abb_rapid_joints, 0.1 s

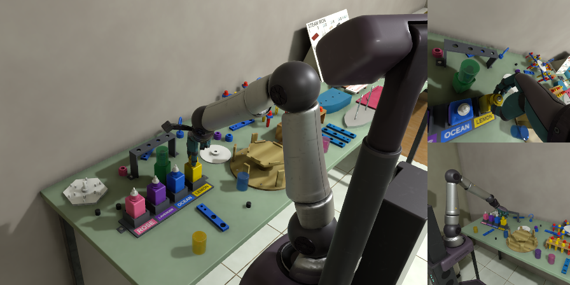R joints -10 18 -17 111 -35 25 65, 531 -88 110, 0 3 -100, 76 -65 -2, 22, tips 15 27 125, 24 65 126, 6 64 125, -10 43 56, -22 42 51. Torso joints 606. Base. Camera -188 667 880, 54 -63 -56, -74 -67 5
MoveAbsJ [-10.2,17.6,-17.4,111.3,-34.8,25.5,64.5], vmax, fine, tool0;
g_MoveTo 22.1;
Set_thumb [15.0,27.4,124.6];
Set_index [24.3,64.5,125.6];
Set_middle [5.6,64.4,124.9];
Set_ring [-10.0,43.0,55.8];
Set_little [-21.8,41.7,50.7];
Set_torso [606.1];
Set_base [0.0,0.0,0.0];

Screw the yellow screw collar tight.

MoveAbsJ [-21.6,24.5,-25.0,103.3,-34.4,45.9,91.6], vmax, fine, tool0;
g_MoveTo 7.5;
Set_thumb [18.2,46.0,119.5];
Set_index [22.0,54.8,122.9];
Set_middle [5.5,57.0,122.3];
Set_ring [-10.1,43.2,55.6];
Set_little [-21.1,40.9,51.4];
